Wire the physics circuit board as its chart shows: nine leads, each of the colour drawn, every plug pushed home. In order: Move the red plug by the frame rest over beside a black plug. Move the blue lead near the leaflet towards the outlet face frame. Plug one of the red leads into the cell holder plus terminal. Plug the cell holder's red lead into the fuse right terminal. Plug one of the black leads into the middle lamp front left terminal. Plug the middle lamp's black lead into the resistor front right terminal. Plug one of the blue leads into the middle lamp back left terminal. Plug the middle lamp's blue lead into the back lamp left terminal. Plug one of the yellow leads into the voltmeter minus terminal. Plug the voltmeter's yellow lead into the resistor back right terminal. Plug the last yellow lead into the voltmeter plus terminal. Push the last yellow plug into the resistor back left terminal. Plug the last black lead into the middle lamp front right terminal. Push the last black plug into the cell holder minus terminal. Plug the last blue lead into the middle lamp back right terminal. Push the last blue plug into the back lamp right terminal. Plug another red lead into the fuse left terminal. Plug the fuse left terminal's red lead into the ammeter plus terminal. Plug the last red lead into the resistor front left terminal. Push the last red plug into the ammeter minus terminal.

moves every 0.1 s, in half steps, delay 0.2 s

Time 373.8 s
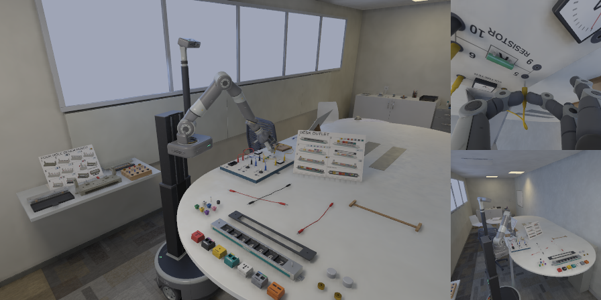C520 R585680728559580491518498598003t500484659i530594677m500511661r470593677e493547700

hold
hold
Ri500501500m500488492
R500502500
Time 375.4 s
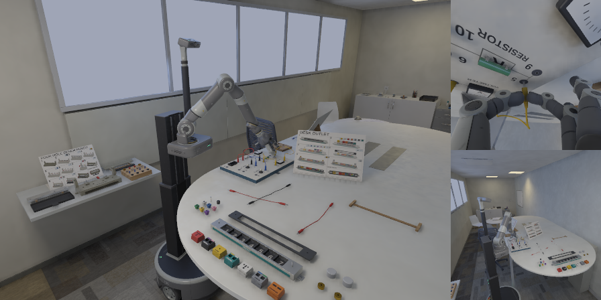C520 R587685728559580491518498598004t500485658i530594677m500512662r470594677e497551700

Rt500511493m500479485
Rt500510494i500499500m500480486
Rt500507496i500498500m500485490r500499500
Rm500486491
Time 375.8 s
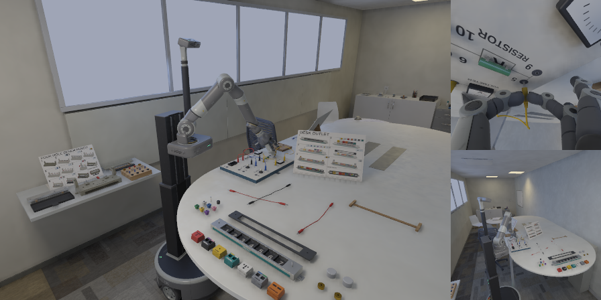C520 R587685728559580491518498598004t500485658i530595677m500512662r470594677e497551700

Rt500509495i500501500m500482488r500501500
R496502498t500510494m500480486
R494502497t500512493m500478484
R492502495t500513492m500476482
R492502495t500514491m500474480
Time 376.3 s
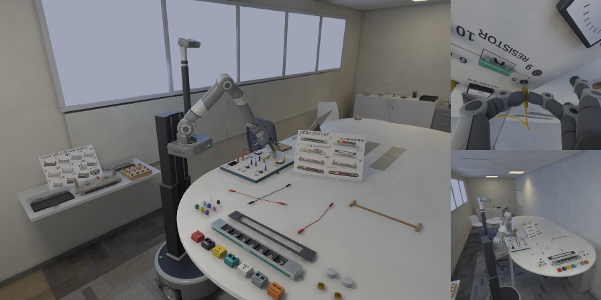C520 R586685728559580491518498598004t500485658i530595676m500512662r470594677e497550700

R494504497m500474481
R498506500t500515490
R500510500
R500512500
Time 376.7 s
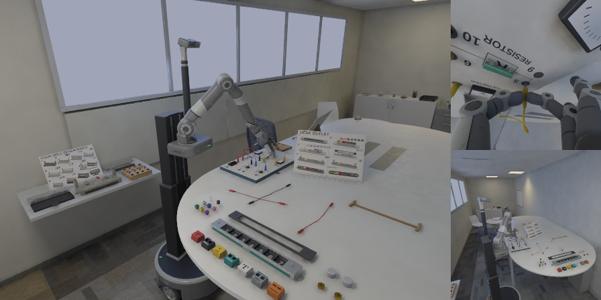C520 R585685727559580491518498598004t500484658i530595677m500511661r470595677e496550700

R500512500
R500508500
hold
hold
